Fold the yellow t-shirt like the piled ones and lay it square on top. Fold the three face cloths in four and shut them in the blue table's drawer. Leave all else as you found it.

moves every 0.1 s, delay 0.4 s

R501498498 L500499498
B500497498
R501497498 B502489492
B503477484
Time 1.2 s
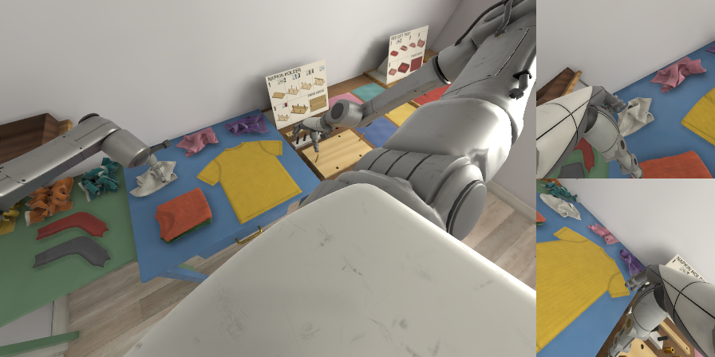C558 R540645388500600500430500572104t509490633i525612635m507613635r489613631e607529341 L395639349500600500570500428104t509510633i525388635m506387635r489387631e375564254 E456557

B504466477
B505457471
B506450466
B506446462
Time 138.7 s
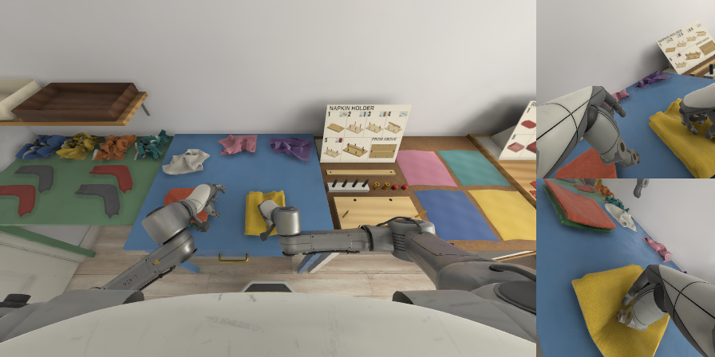C555 R498682326500600501450499586002t517539634i517567635m507547578r489543570e598624287 L457647329526594522487526404047t512492634i516407635m507453581r489456571e379625233 E500554

R500501478
R500501478
R500501479
R500501486
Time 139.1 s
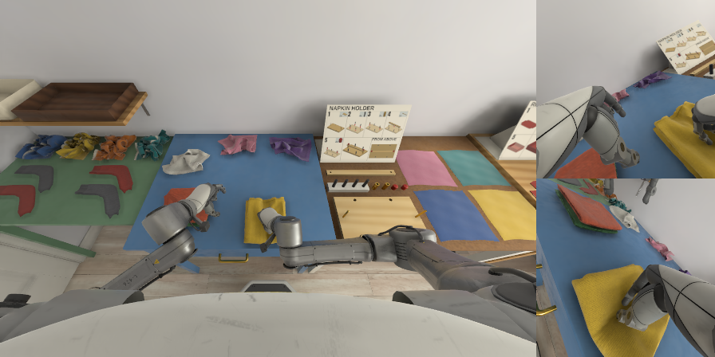C555 R498682317500600501449499586002t517539634i517567635m507547578r489543570e598627282 L457647329526594522487526404047t512492634i516407635m507453581r489456571e379625233 E500554

R501501493
hold
hold
hold
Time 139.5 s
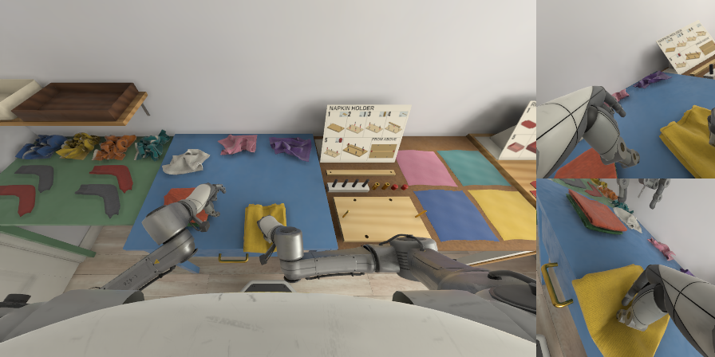C555 R498682309500600501449499586002t517539634i517567635m507547578r489543570e599629276 L457647329526594522487526404047t512492634i516407635m507453581r489456571e379625233 E500554

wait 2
R500501498
R500501496
R501501493
R501501492
R501501492
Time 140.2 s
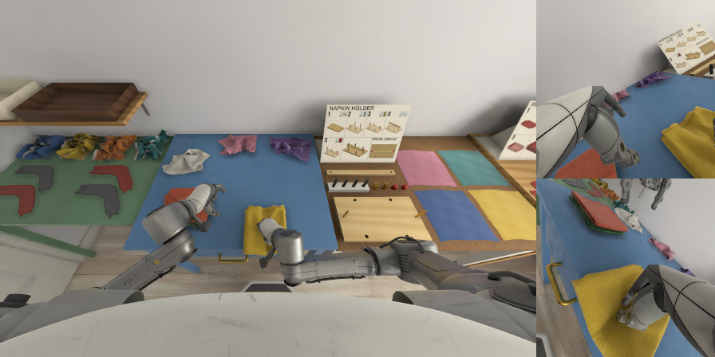C555 R498682307500600500449500586002t517539634i517567635m507547578r489543570e599630275 L457647329526594522487526404047t512492634i516407635m507453581r489456571e379625233 E500554

hold
hold
hold
hold
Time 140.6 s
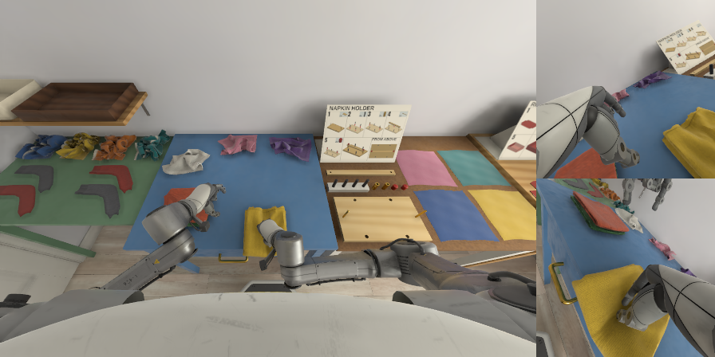C555 R498682306500600500449499586002t517539634i517567635m507547578r489543570e599630274 L457647329526594522487526404047t512492634i516407635m507453581r489456571e379625233 E500554

Li501498501m500500501
Lt499505500i502493501m499499514r500501506
Lt498511500i505487501m498487536r499497530
Lt498516499i506486499m499454550r498467556
Lt498513498i507489498m500439539r497436552
Lm502449518r499436529
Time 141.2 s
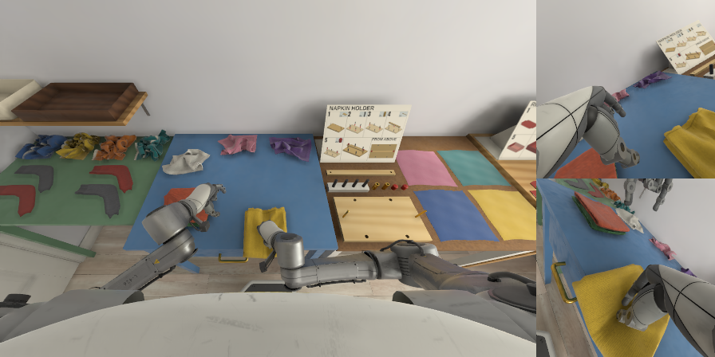C555 R498682305500600500449500586002t517539634i517567635m507547578r489543570e599631273 L457647329526594522487526404047t512492634i516406636m507453581r489456571e379625233 E500554

Lr502460504
Lt500501500m501491500r502485498
Lt500498501i500496499m500499500r501497499
R500497498t500498501m500500501 L501500498501499501500i500497499
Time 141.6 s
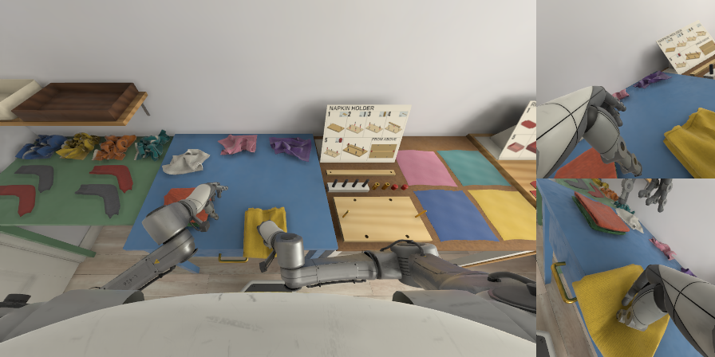C555 R498682305500600500449500586002t517539634i517567635m507547578r489543570e599631273 L457647329526594522487526404088t509507634i523393636m505414633r487429627e379625233 E500554

R500491498t499497501r500500501 L503502495503498502500t500497501i500497499m500499500r501500500
R503484500500501500500t499494500i500503500m500500502 L505504491504497503500t500497501i500501500m500502500r500503500
R507478502500502500500t499494500r500500501 L507505488504496503500t500497501i500501500m500501500r500505500
R515475506500503500500e511490508 L509504486504496504500t500492501i500503501m500503500
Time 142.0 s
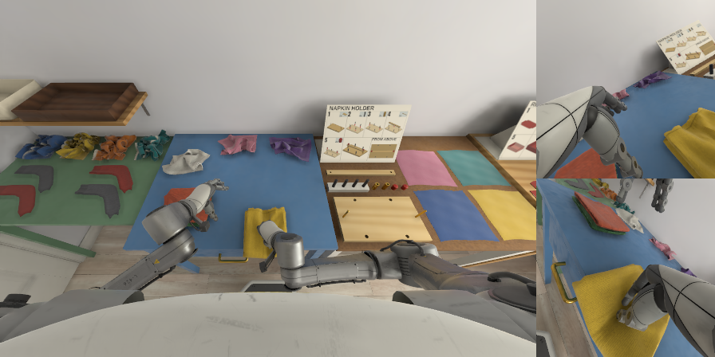C555 R498682305500600500449500586002t517539634i517567635m507547578r489543570e599631274 L457647329526594522487526404104t509510633i525392636m507388636r489388631e379625233 E500554

R525475513500503500500e520484509 L510504484504497504500t500498500i500502500r500501500
R532477518500503500500t499497500i499503500e527480507 L510505484503497503500t500499499i500504500m500504500r500502500
R535479519500504500500t500499500i500501500e530478505 L511506484503497503500t500501499m500504500
R536481520500504499500t500497500i500503500e530476504 L512506483503497503500t500498499i500503499m500504499r500503500
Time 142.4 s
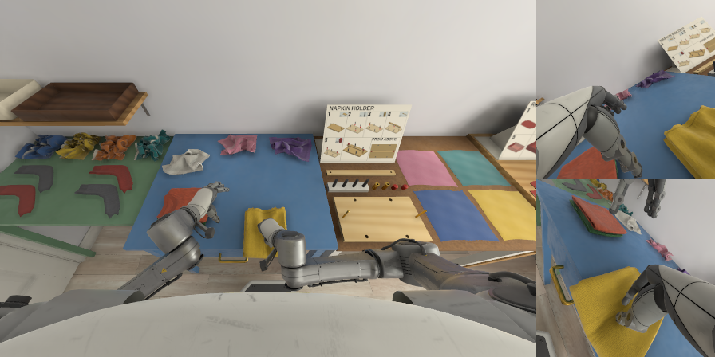C555 R499676305500600500451500587008t516534634i517568635m507547580r489543571e600630274 L458648326522594527490530405100t509506634i525391636m507390636r489391631e385629227 E500554

R535483521500503499500t500499500i500501500e530474503 L513507482504497503500t500499500i500500499m500501500r500504500
R535486523500503500500t500496500i500504500e529473503 L515508481505497503500t500493501i500503501m500502500
R534488524500503500500t500499500i500501500e528473502 L518510480505497503500t500498500i500502500m500503500
R534490526500503500500t500497500i500503500e526472501 L522510480506497502500t500499500m500501500r500502500
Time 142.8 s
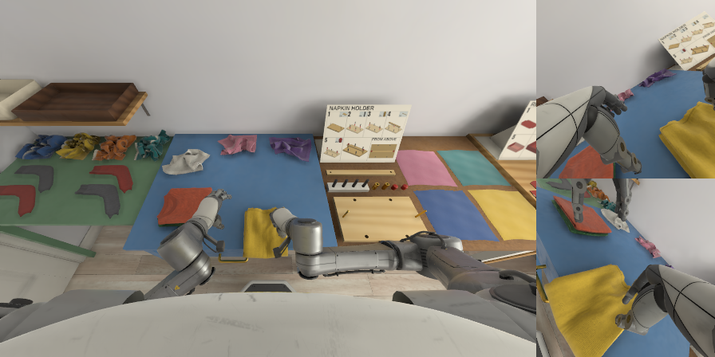C555 R511667312499600500455500589012t515531634i516571635m507547580r489543571e610622277 L461651320515593533493534406092t510503634i525395636m507394636r489394631e393633218 E500554

R534490528500503500500t500499500i499500500e524471501 L523511480506497502500t500496500i500504500m500501500r500503500
R533491529500503500500t499496500i499504500e521472501 L524514479505497502500t500501500i501500500m500502500r500501500
R531492529501503500500t500499500i499500500e518474501 L525516478505497503500t500498500i500503500m500505500r500502500e526498477
R528492529501503500500t499497500i500504500 L526518477507497503500t500498500i500504500m500505500r500503500e523497480
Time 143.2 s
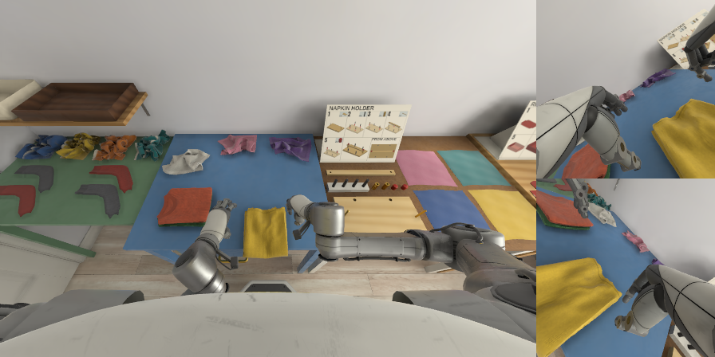C555 R526660322500600500459500591016t515528634i517573635m507547580r489543571e623611278 L467654313509591540496540409085t511498635i525398636m507397635r489398631e403635207 E500554

R525492529t499497500 L527521476509497502500t500498500m500505500r500504500e519497484
R519492527500502499500 L525525476511497501500t500498500i500504500m500504500r500504500e509499494
R513493525 L523528477514499501500m500504500
R509494521 L519531479516500500500t500498500i500503500m500503500r500503500
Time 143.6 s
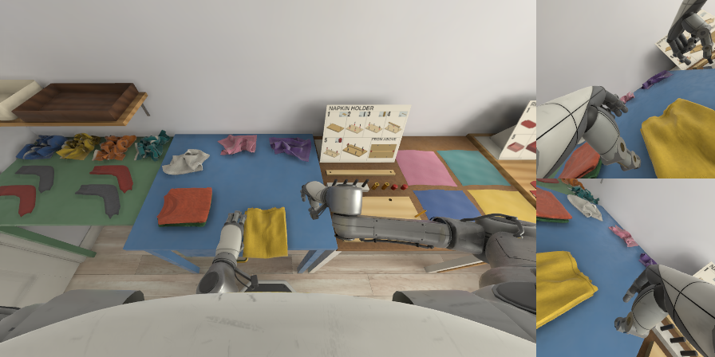C555 R540657334500600500463500593020t514525634i516575635m507547580r489543571e631599278 L477660305504588548498548412082t511498634i525400636m507399635r489400631e416635195 E500554

R507495519 L517533481517501500500m500503500
R505496516 L516536482517501500500t500498500i500503500m500503500r500503500
R503497513 L515538483517501500500
R502498508 L509528488512501500500t500498500
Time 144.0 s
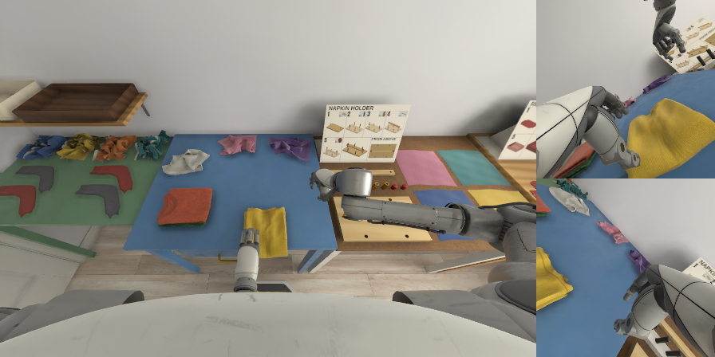C555 R548654346500600499466501594024t514523634i516578635m507547580r489543571e634591281 L488670296499579561501561421074t511495634i525405636m506405635r489405631e420634192 E500554

R500498503 L503513495505500500500t500498500
hold
Lt500498500
Lt500500499i500501500
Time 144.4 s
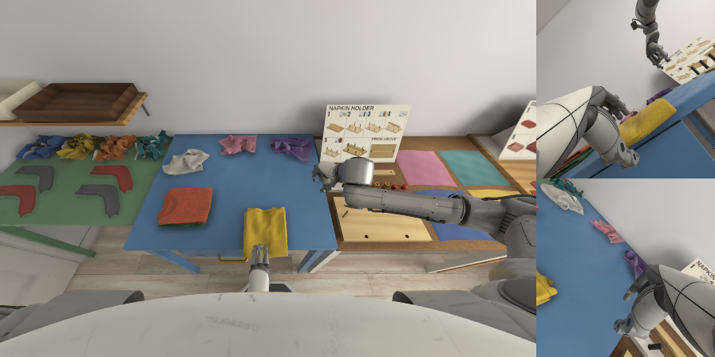C555 R551653354500600499466501594024t514523634i516578635m507547580r489543571e635588284 L496684288499561580500580439069t511493634i525408636m506408635r489408631e423639202 E500554

Lt500494500i500504500m500502500
Lt500499500i500500499m501500500
R498499499 L498499501t500499500i500499500m500499500
R497499499 Lm500499500
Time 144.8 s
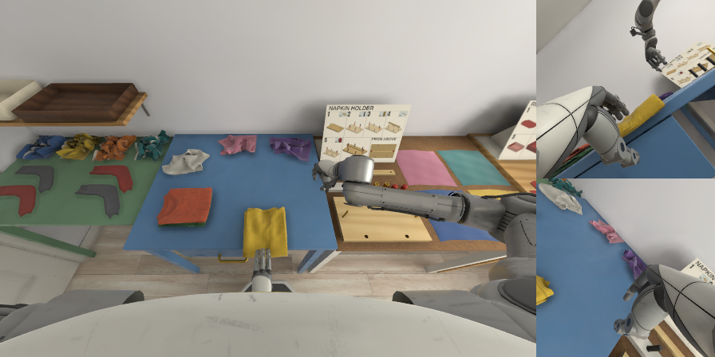C555 R551653355500600500466500594024t514523634i516578635m507547580r489543571e634588284 L497687287499557582500582443067t512492634i525409636m506409635r489408631e424641204 E500554

L498500500
L499500499
hold
hold
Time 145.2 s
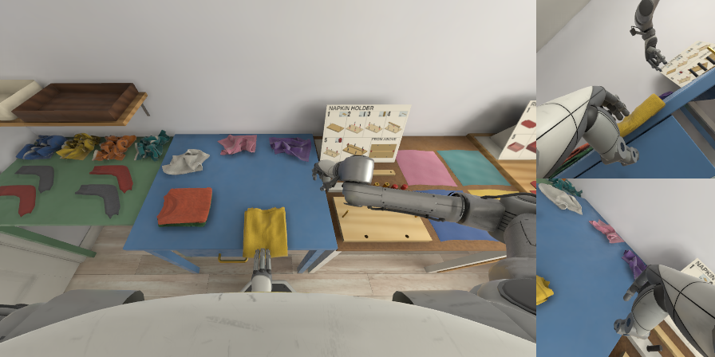C555 R551653355500600500466500594024t514523634i516578635m507547580r489543571e634588284 L497687287499557582500582443064t512489634i525410635m507409635r489408631e424640204 E500554

hold
L499499505
L499498510
L499497512
L499498512
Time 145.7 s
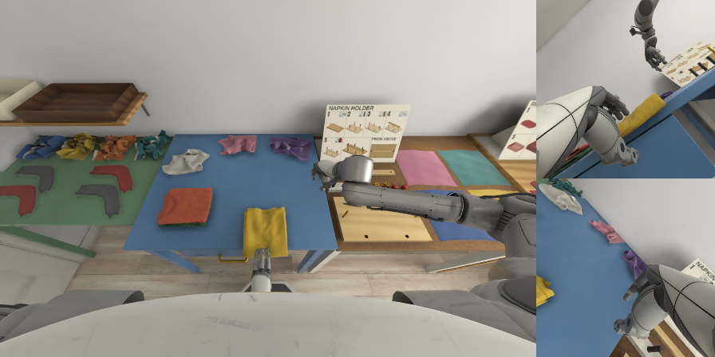C555 R551653355500600500466500594024t514523634i516578635m507547580r489543571e634588285 L497687288499557582500582443065t512489634i525409636m507409635r489408631e424641205 E500554

L499498512
L499498512500500499500
L499497511
L499497511
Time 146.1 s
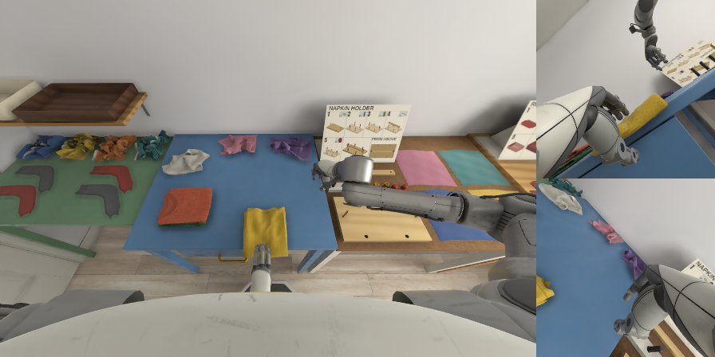C555 R551653355500600500466500594024t514523634i516578635m507547580r489543571e634588284 L497687292499557582500582443065t512489634i525409636m507409635r489408631e424641206 E500554

L499496510
L499495508t500498500i500501500m500502500r500502500
L499495504m500501500r500503500
L499495500t500493500i500504500m500502500r500506500
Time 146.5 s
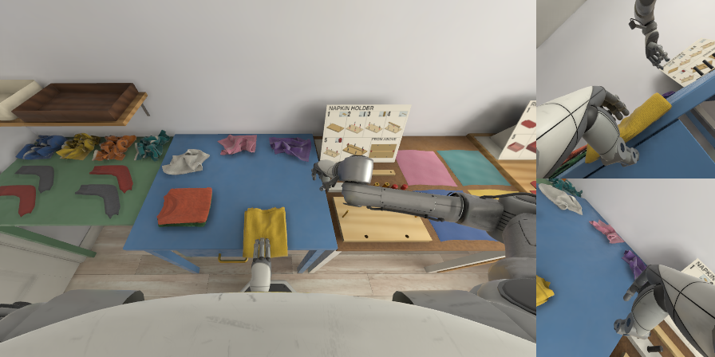C555 R551653355500600500466500594024t514523634i516578635m507547580r489543571e634588284 L497686297500557582500582443065t512489634i525409636m507409635r489408631e424642209 E500554

L499496498t500498500i500502500m500503500r500502500
L499496498t501496500i500505500m500505500r500504500
L499496498t500500499i500501500m500501500r500503500
L499497498t500495500i500503500m500501500r500504500
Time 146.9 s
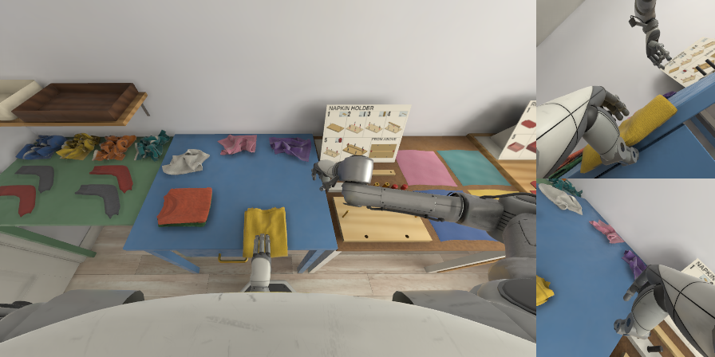C555 R551653354500600500466500594024t514523634i516578635m507547580r489543571e634588284 L497684300500557582501582443062t512488634i525410636m507410635r489410631e424642211 E500554

L499498498t500499500m500502500r500501500
L499499498t500497501i500505500m500505500r500503500
L499499498t501496500i500505500m500505500r500503500
L500500497i500505500m500505500r500505500
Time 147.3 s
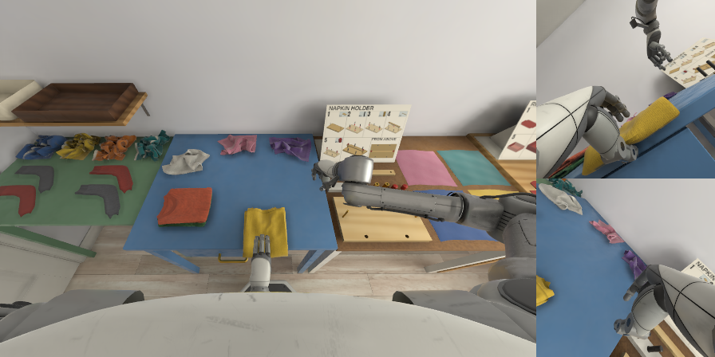C555 R551653354500600500466500594024t514523634i516578635m507547580r489543571e634588284 L497683300500557582500582443055t513484634i525413636m507413635r489415631e423642210 E500554

Lt501496500i500505500m500505500
L499500497t500497500i500502500m500501500r500505500
Lt500492499i500505499m500502499r500505500
L499500497t500499500i500503500m500503500r500503500
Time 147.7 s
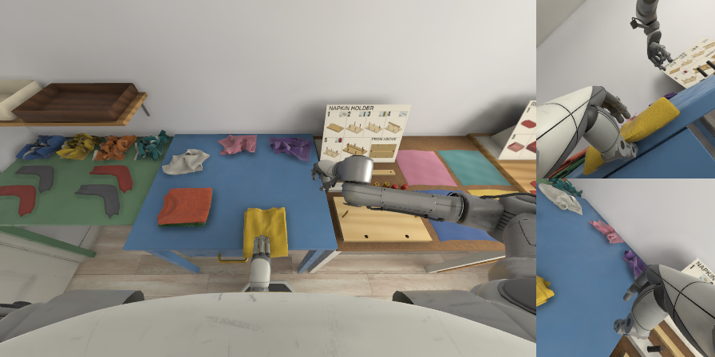C555 R551653354500600500466500594024t514523634i516578635m507547580r489543571e634588284 L496682299500557582501582443046t513480634i525418636m507418635r489418631e423642210 E500554

Lt500497500i500504500m500505500r500502500
L500501497t500498500i500504500r500503500
Lt501496500i500504500m500505500
L499501497t501496500i500504500m500505500r500504500
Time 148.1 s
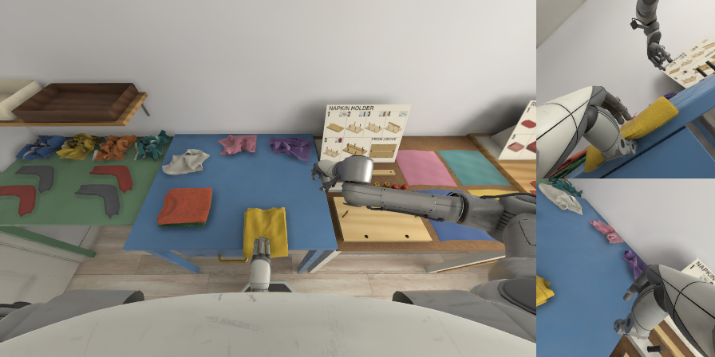C555 R551653354500600500466500594024t514523634i516578635m507547580r489543571e634588284 L496683298500557582501582443036t514474634i525423635m507421635r489424631e423642209 E500554

Li500503500m500505500r500503500
L499500498t501497500i500504500m500504500r500504500
L499500498t501497500m500503500
L499501497t501496500i500504500m500504500r500504500
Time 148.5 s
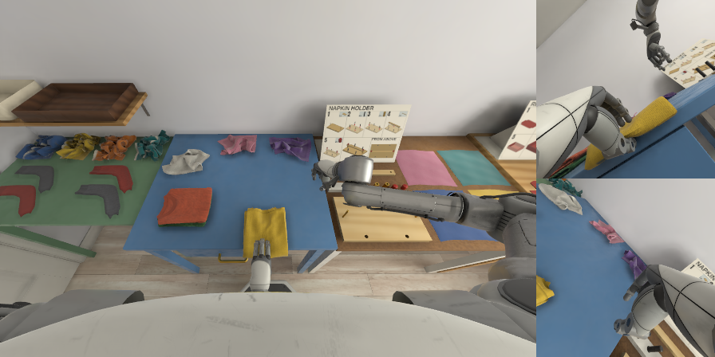C555 R551653354500600500466500594024t514523634i516578635m507547580r489543571e634588284 L497683298500557582501582443029t515472634i525428635m506427635r489427631e423642209 E500554

L499501497i500503500
Lt501497500i500504500m500504500r500504500
L500501498t501497500i500503500m500503500
L500501497t501496500i500504500m500504500r500504500
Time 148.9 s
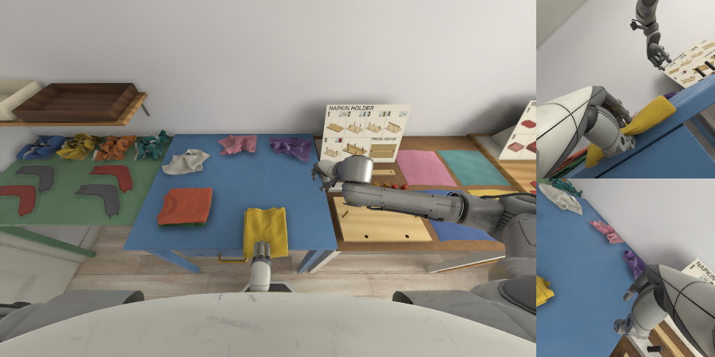C555 R551653354500600500466500594024t514523634i516578635m507547580r489543571e634588284 L496684297500557582501582443021t515468634i525432635m506432635r489431631e423642209 E500554

hold
L499500498t501497500i500504500m500504500r500504500
L499501498t501497500i500505500m500505500r500505500
L499501498t501496501i500506500m500505500r500506500
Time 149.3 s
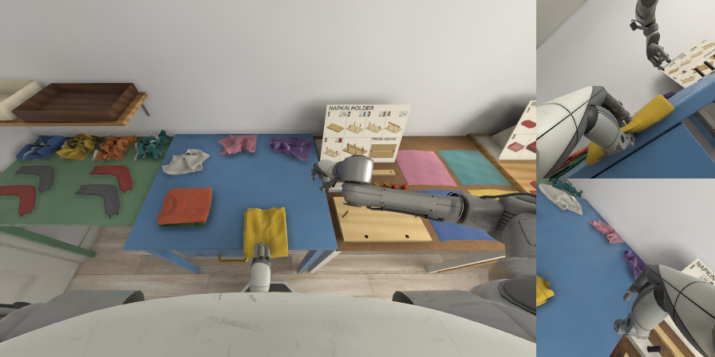C555 R551653354500600500466500594024t514523634i516578635m507547580r489543571e634588284 L497684296500557582500582443013t516465634i525436635m506436635r489436631e423642209 E500554

Li500506500m500506500r500506500
Lt501495500i500507499m500507499r500506499
L499500499t501492499i499508498m500507499r500506499
Li499507498m500503498
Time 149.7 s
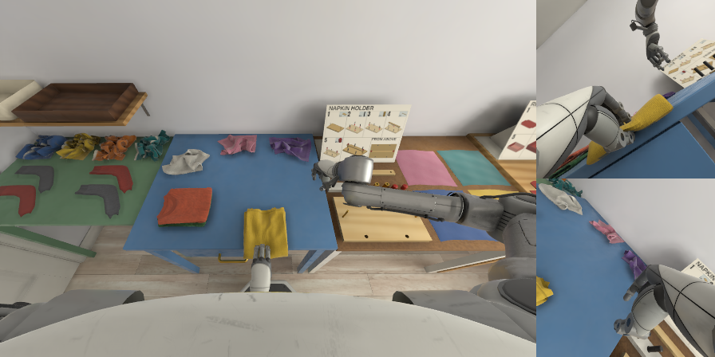C555 R551653354500600500466500594024t514523634i516578635m507547580r489543571e634588284 L497685295500557582500582443006t517462634i525440636m507440636r489440632e424642208 E500554

Lt502488496i498508497m499505497
Lt502481494i497512496m499508496
Lt503477492i496514495m499510496
Lt503478492
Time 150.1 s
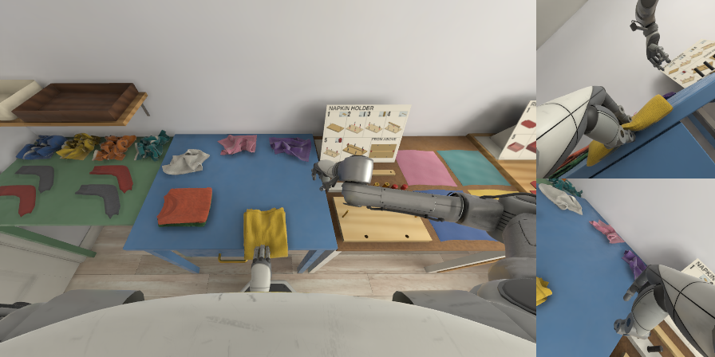C555 R551653355500600500466500594024t514523634i516578635m507547580r489543571e634588284 L497684296500557582501582443002t516461636i526444636m507443637r489445632e424642209 E500554

Lt503478492
Lt503478492i497514495
L499500499t503478492
L498491502497501500500t503478492
L498481504495501500500t503478492
L498475506495500500500t503478492
L499474507495500500500t503478492e501495486
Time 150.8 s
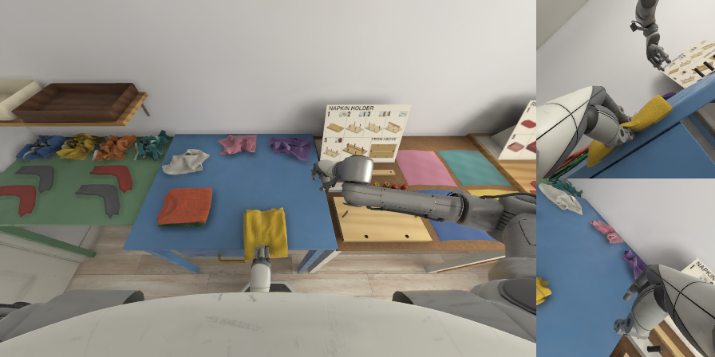C555 R551653355500600500466500594024t514523634i516578635m507547580r489543571e634588285 L497684295500557582500582443000t517460635i526444636m507443637r489446632e424642209 E500554

L499474509494500500500t503478492
L499474509493500500500t503478492
L499474510492500500500t503478492
L499475511493500499500t503478492
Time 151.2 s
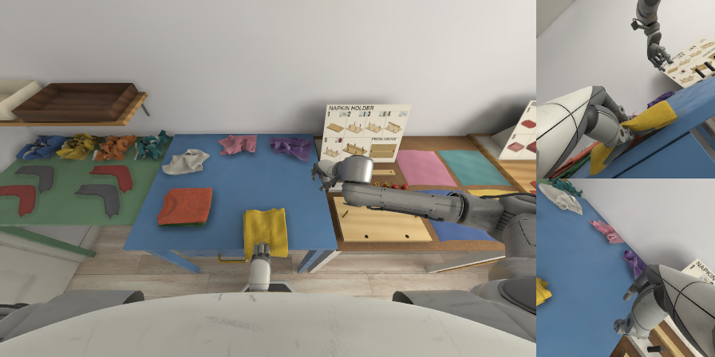C555 R551653354500600500466500594024t514523634i516578635m507547580r489543571e634588284 L496678297500562579500579438000t517459635i527445636m507444637r489448631e422640205 E500554

L499475512494500499500t503478492
L499476512493500500500t503478492
L499476513492499500500t503478492
L499477514492499500500t503478492e524502500
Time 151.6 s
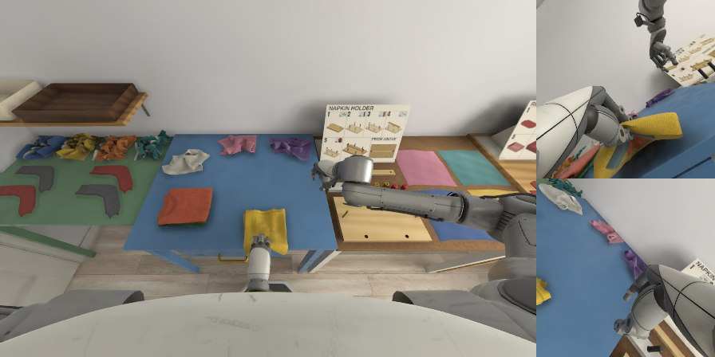C555 R551653355500600500466500594024t514523634i516578635m507547580r489543571e634588284 L496668301500570571500571430000t517459635i527445636m507444637r489448631e424638199 E500554

L499478516492500500500t503478492e516507513
L499479517492500500500t503478492e512510523
L499479518492500500500t503478492e511511529
L499479518492500500500t503478492e510512535
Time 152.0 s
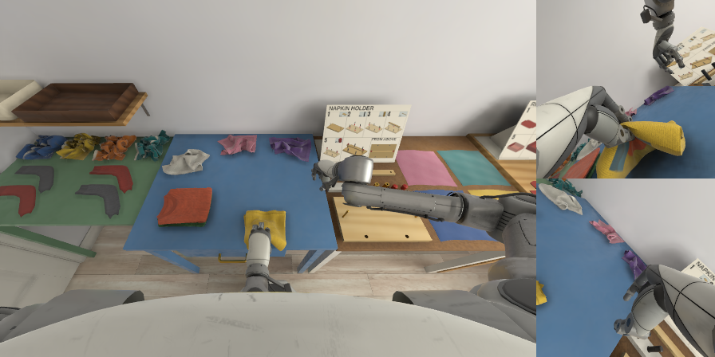C555 R551653355500600500466500594024t514523634i516578635m507547580r489543571e634588284 L496658307500578563500563422000t517459635i527445636m507444637r489448631e433637194 E500554

L499480518492500500500t503478492e509512540
L499480518491500500500t503478492e509511544
L499480518491499500500t503478492e511509547
L499480519491499500500t503478492e512507549
